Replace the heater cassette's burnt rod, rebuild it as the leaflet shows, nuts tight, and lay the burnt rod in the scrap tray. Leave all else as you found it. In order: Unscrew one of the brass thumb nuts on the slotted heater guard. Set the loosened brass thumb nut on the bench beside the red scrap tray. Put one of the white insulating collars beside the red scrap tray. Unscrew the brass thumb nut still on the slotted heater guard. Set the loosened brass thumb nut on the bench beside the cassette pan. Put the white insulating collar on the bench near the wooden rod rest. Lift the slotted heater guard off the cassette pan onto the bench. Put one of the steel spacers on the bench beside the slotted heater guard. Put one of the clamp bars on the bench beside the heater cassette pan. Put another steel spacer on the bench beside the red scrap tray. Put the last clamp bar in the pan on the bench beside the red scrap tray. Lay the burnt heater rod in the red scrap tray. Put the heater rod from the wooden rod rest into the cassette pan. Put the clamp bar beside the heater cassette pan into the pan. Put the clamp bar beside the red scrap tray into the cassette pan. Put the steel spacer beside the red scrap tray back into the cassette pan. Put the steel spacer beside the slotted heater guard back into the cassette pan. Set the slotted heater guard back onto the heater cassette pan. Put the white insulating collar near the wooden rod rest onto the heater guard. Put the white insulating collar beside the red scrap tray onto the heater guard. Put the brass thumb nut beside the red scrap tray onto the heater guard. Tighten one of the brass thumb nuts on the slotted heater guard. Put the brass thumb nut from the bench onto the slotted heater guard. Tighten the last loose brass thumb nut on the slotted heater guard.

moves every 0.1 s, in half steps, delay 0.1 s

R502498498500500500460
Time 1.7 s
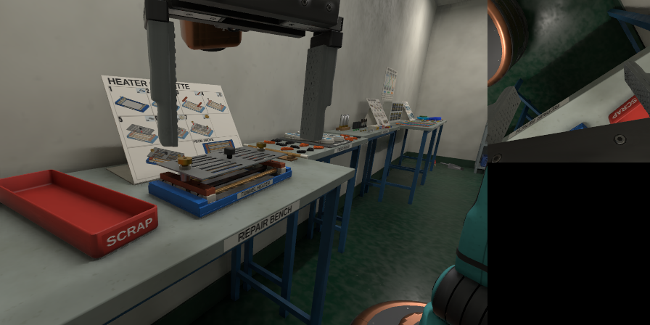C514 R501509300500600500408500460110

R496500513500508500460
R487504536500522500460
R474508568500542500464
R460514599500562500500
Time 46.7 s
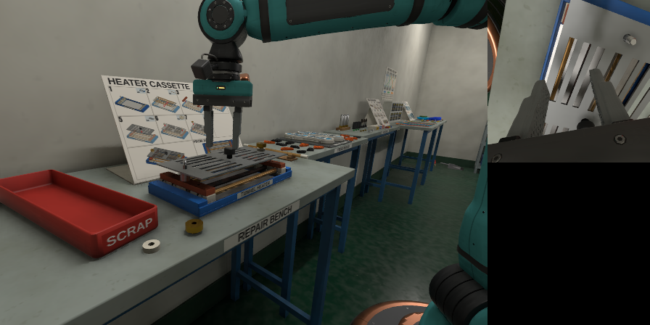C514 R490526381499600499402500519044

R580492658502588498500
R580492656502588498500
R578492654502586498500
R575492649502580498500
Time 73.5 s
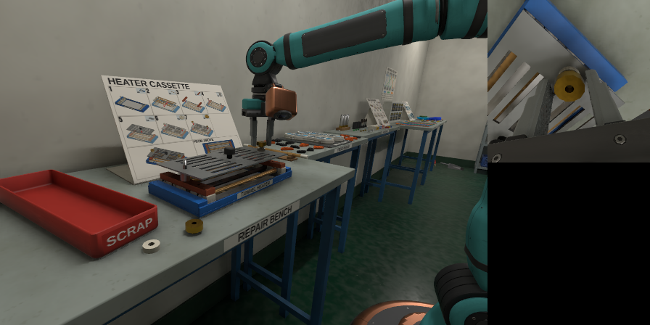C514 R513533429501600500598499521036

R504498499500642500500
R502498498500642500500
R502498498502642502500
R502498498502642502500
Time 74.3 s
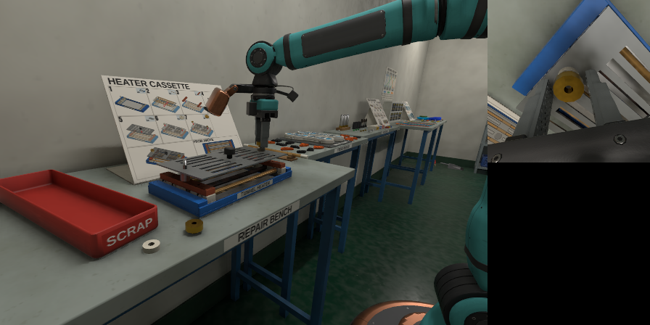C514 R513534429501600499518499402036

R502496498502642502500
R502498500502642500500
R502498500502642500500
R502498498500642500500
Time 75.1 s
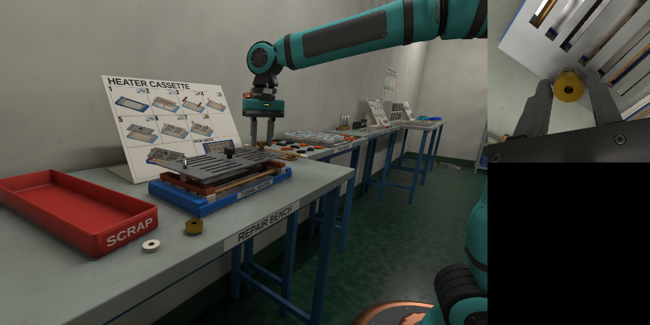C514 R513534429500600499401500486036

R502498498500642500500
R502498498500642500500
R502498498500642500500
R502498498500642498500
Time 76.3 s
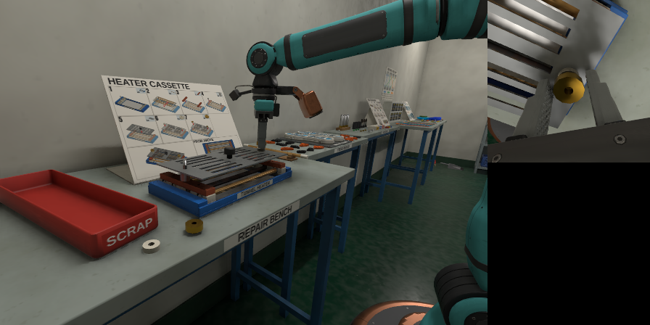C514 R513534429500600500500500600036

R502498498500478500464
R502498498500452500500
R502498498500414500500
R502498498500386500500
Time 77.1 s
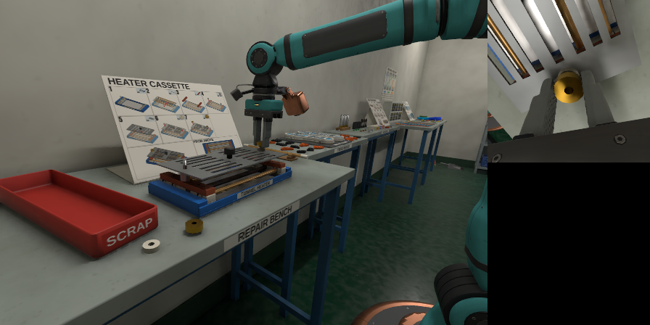C514 R513534429500600500430500572027

R502498500500358500500
R502498500500358500500
R502498500500358500500
R502496500498358500500
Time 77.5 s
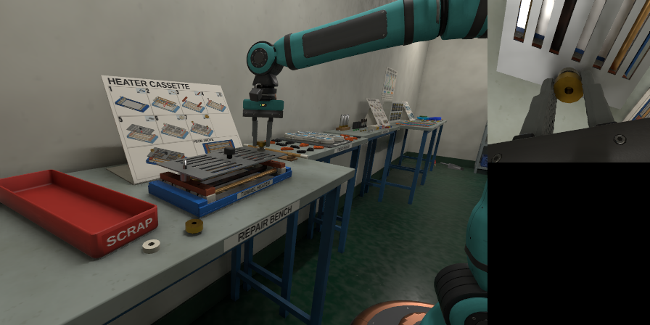C514 R513534429500600500400500500027

R502496500498358500500
R502496500500358500500
R502496500500358502500
R502496500500358502500
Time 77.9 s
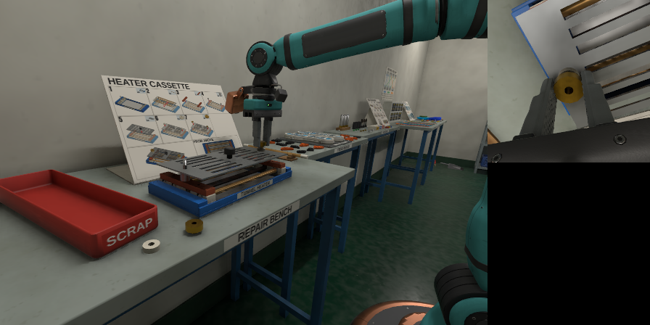C514 R513534429500600500431500428027

R502496498500358500500
R502496498500358500500
R502496498498358500500
R502496498498358500500
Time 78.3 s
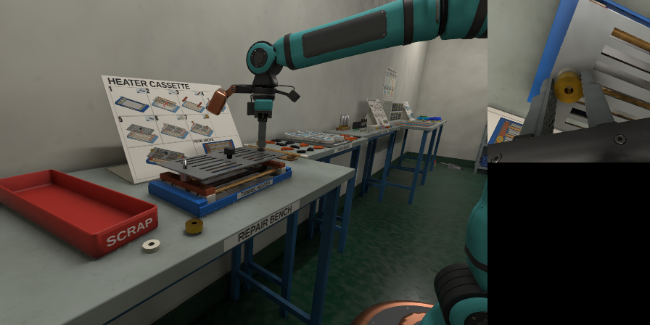C514 R513534429500600500504500400027

R502494498498358500500
R502494498498358500500
R502494498498358500500
R502496500498358500500
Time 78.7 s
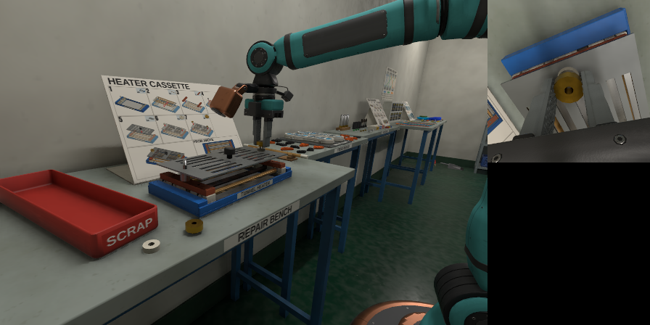C514 R513533429500600500574500433027

R502496498500358500500
R502496498500358500500
R502496498500358500500
R502496498500358498500
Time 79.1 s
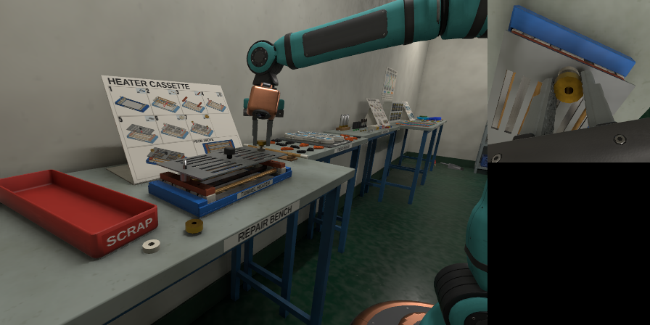C514 R513533429500600500600500507027

R502498498500386498500
R502498498500428498500
hold
hold
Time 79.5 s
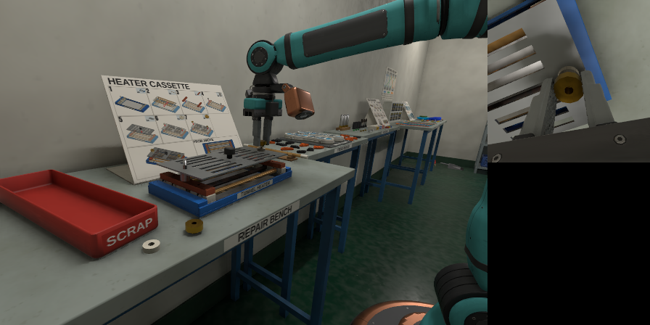C514 R513533429500600500574500568027

hold
hold
R502478498
R507462495500506500500
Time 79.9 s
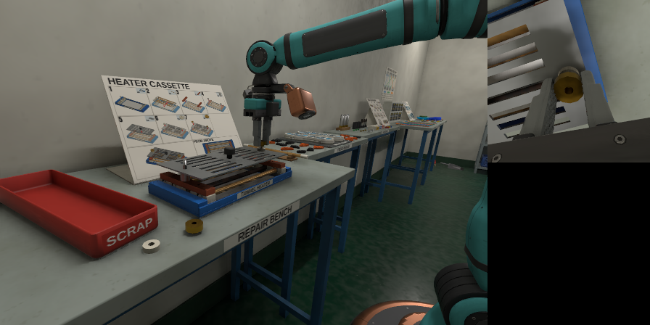C514 R513533429500600500571499571027

R526458480500526500500
R547468462500550500500
R569480443500576502500
R579490431500594502500
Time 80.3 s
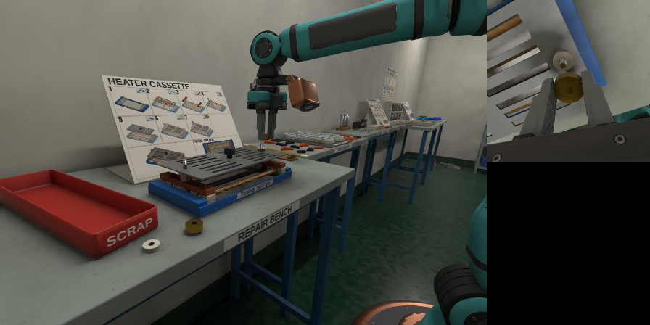C514 R517528426501600500581499558027

R584496425500604502500
R584506425500606500500
R581524431500608500500
R572546440500608500500
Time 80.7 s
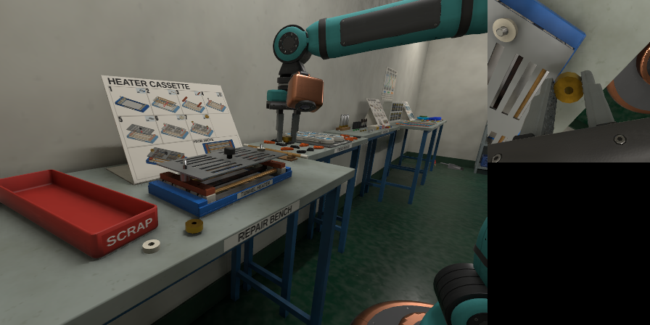C514 R530528415500600501600500505027

R557572453500606500500
R540590467500598500500
R524600480500572502500
R512600488500544502500
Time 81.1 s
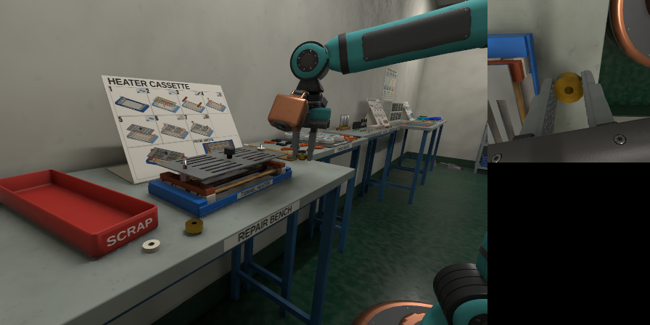C514 R539540408501600500586499449027

R505586495500520502500
R503564496
R502538498
hold
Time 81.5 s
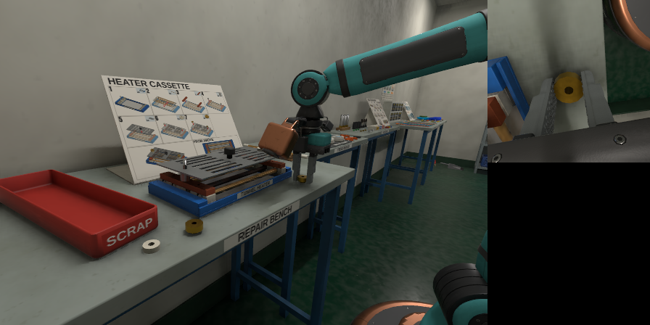C514 R540553407500600500578500438027

R502504498500500500500
hold
hold
R500490498500500500517
R500480498
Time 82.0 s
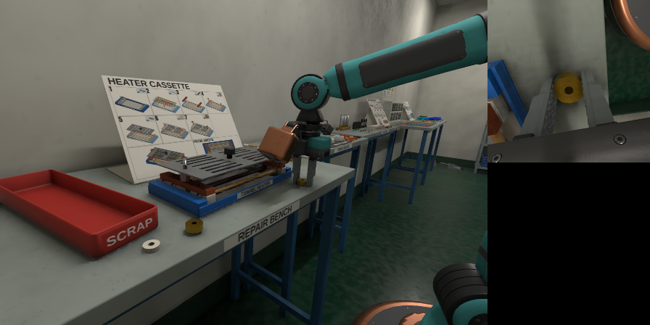C514 R540555407500600500578500438027

R500452498
R502426500500504500500
R500406502500522500500
R495400507500546500500
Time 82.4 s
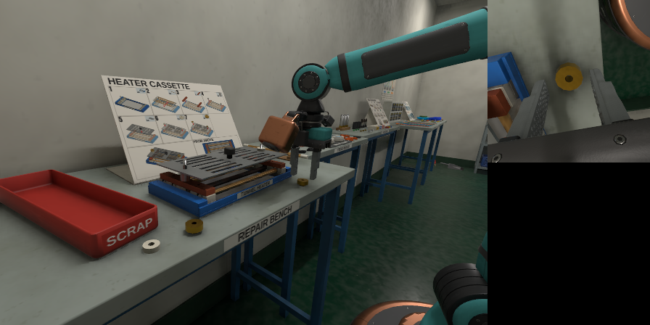C514 R540547407500600500577500437044

R483404515500572500500
R469414525500592500500
R455432539500604500500
R440452550500608500500
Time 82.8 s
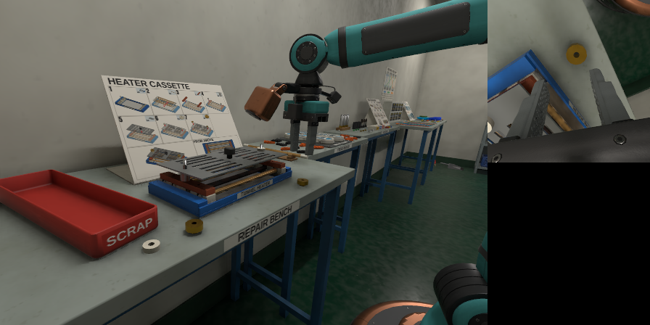C514 R537532410500600500547500412044

R433472557500610500500
R428486562502610500500
R426492564502610498500
R428496564502606500500
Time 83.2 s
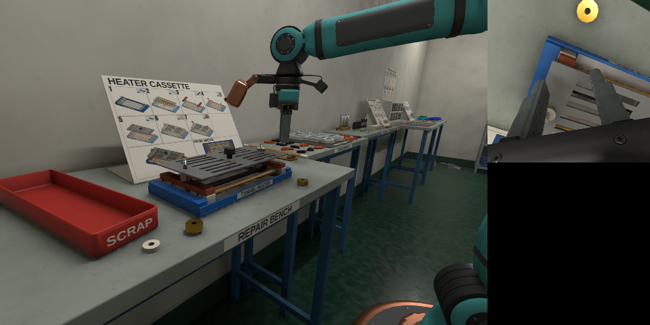C514 R526528419500600499487499401044

R433496559502590500500
R443496549502568500500
R462496532502542500500
R481498517
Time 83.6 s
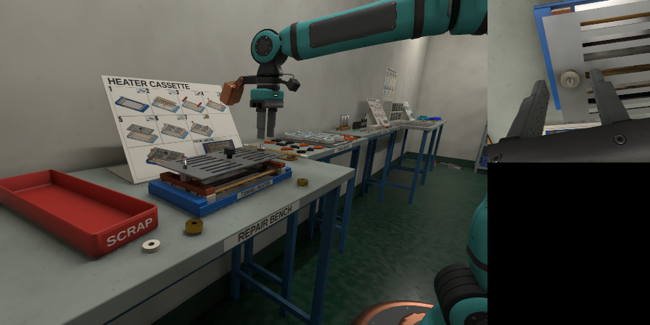C514 R515527428500600499441500419044

hold
hold
hold
R502522500
R502544498
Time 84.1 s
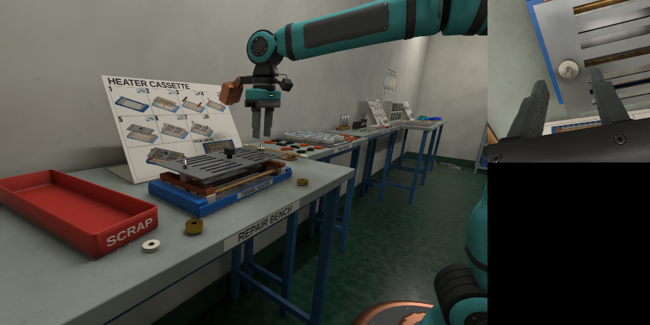C514 R513527429500600500437500422044

R504556499
R504550499
R504532499
hold
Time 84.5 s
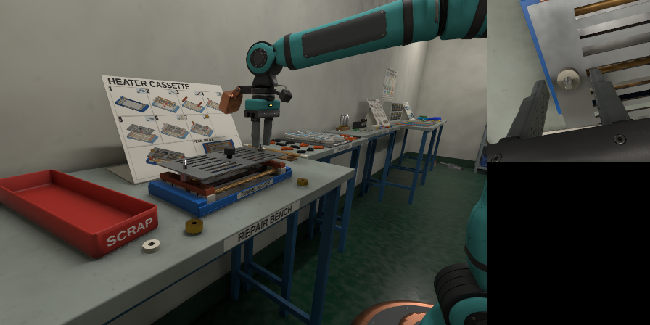C514 R513535429500600500437500422044

hold
hold
hold
R502496500500500500460
R502498500500500500460
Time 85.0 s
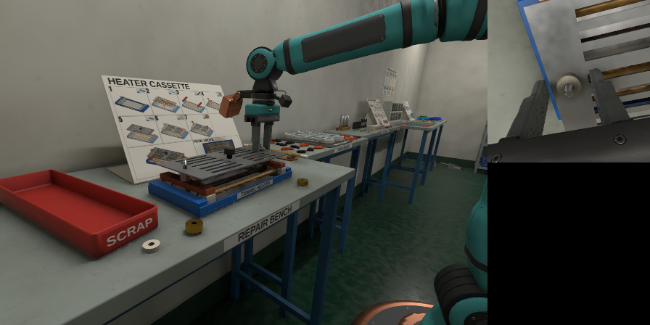C514 R513537429500600500437500422044

R502498498500500500467
R502498498
R502486498
R502466498
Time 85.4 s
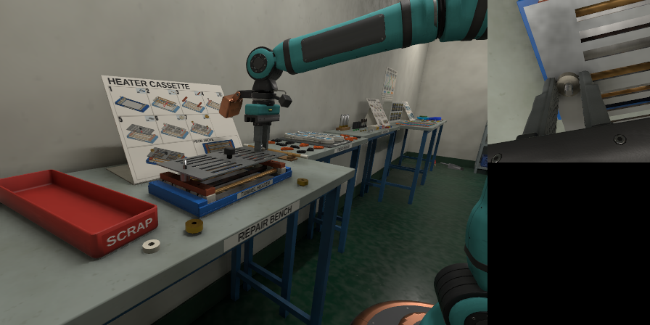C514 R513537429500600500437500422023

R504446501
R506434501
R523440510
R550456525
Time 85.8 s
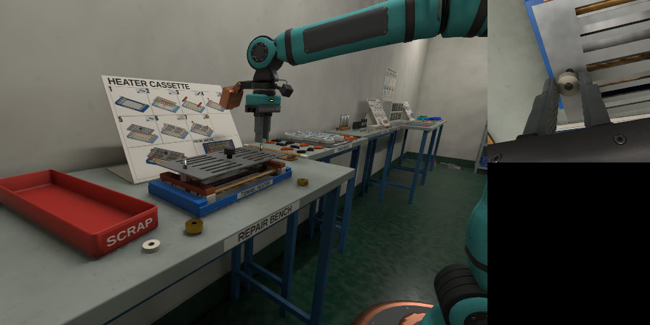C514 R513529430500600500437500422023

R583476545
R613490563
R632500572500500500500
R641504576
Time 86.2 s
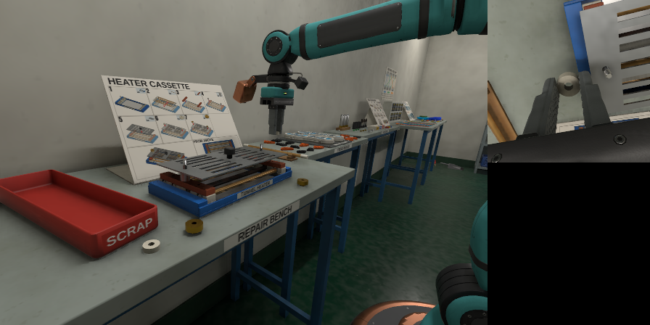C514 R526525437500600499437499422023

R645506578
R647506579
R645510578
R639518575
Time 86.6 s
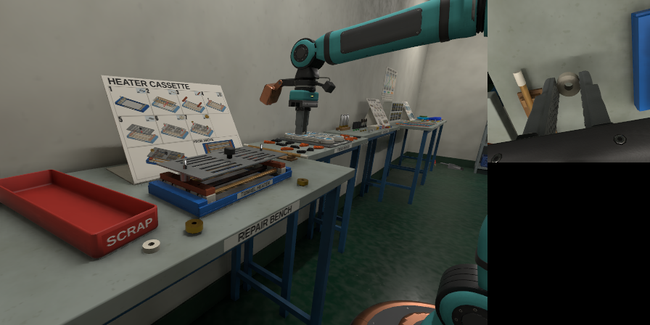C514 R549527450499600499437499422023

R622542566
R598580554
R569610536
R539626519
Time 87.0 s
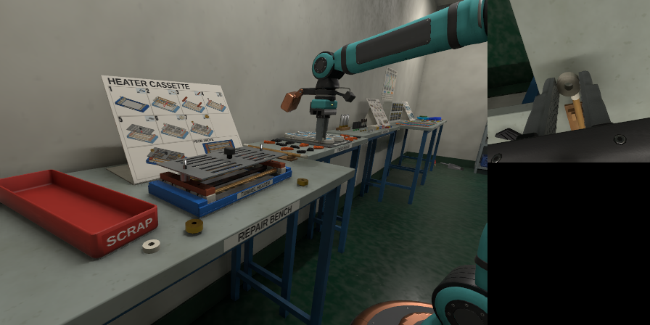C514 R567535461499600499437499422023

R519616507
R508590501
R504556499
R502528498
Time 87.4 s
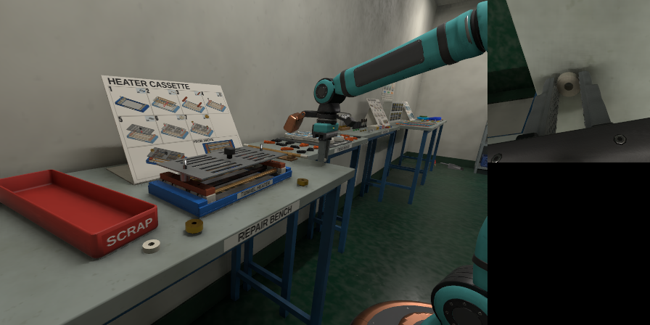C514 R571553463500600499437500422023

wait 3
R500498498
hold
hold
R498498498
hold
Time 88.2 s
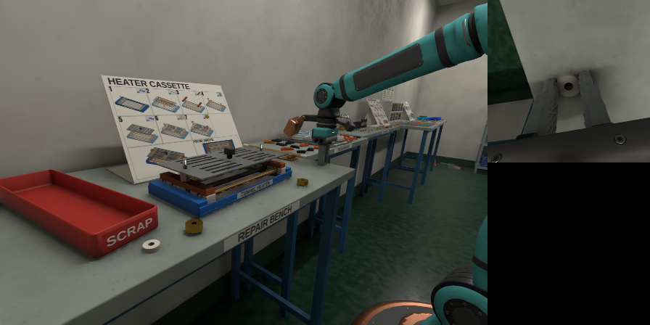C514 R571555463500600500437500422023

hold
hold
R500492500500500500521
R502480500
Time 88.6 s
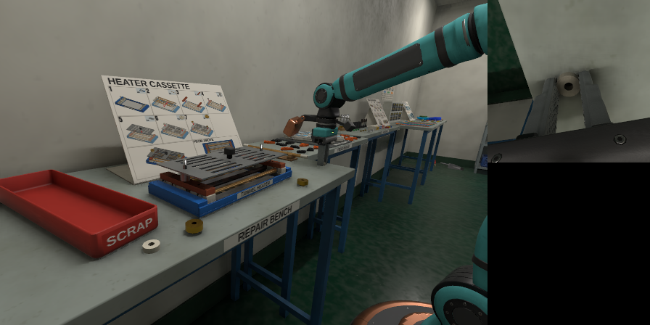C514 R570555463500600500437500422025

R500450498
R499418496
R488384490
R473368479
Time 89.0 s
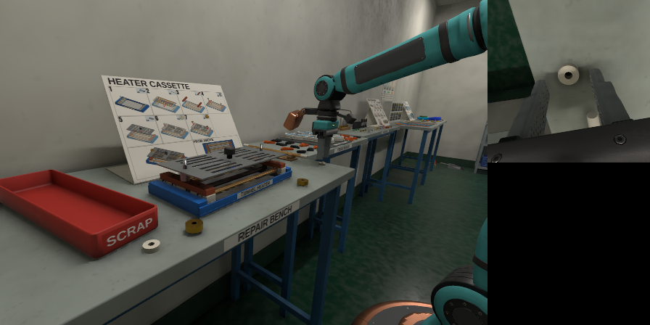C514 R570547463500600500437500422044

R446384458
R420412437
R394448420
R380472410
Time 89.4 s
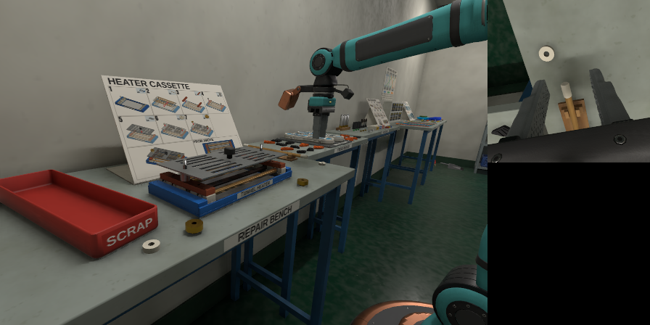C514 R561529456500600500437500422044

R371486402
R369490400
R367492399
R367492399
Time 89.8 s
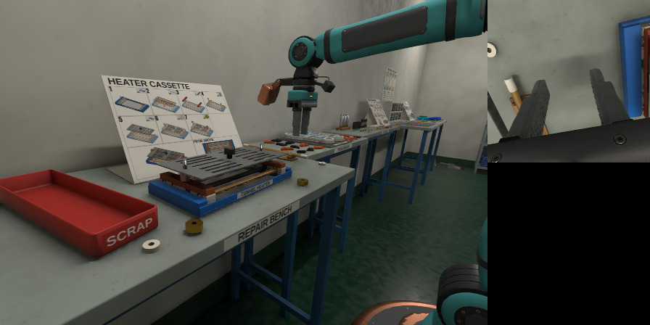C514 R541526441501600500437501422044

R367494399
R368494398
R368494398
R368492398
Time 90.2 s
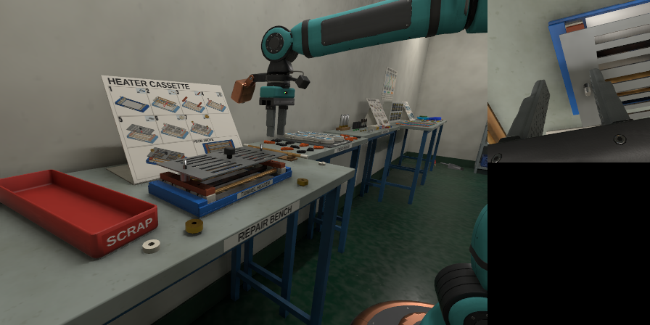C514 R520525425501600500437501422044

R369492400
R375494405
R395496418
R418496437
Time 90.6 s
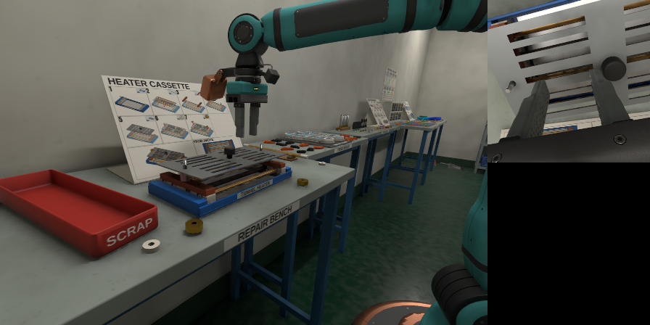C514 R499524409501600500437501422044

R450496461
hold
hold
hold
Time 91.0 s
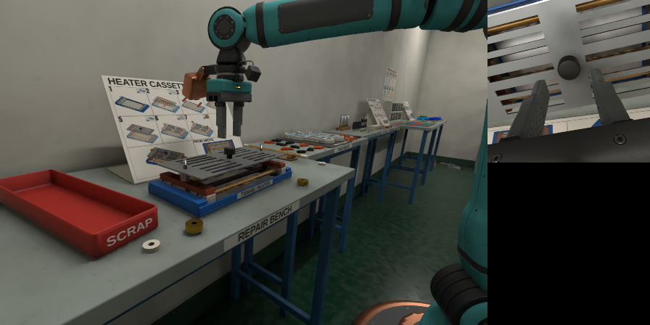C514 R491524403501600500437500422044

hold
hold
R502498498
R504498499
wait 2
R504528499
R505556497
